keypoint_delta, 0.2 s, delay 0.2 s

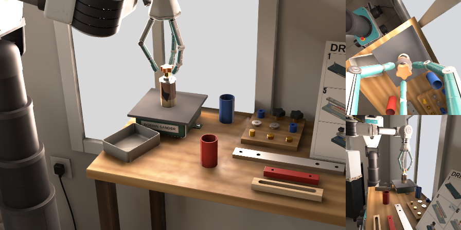R -37 601 1402, 0 100 -1, 99 0 15, 46, tips 0 -29 199, 26 14 200, -26 15 199. Camera 777, -2 47 88, 100 3 0

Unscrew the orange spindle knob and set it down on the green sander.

R501501500524499545472499455t500506500i492496500m506497500
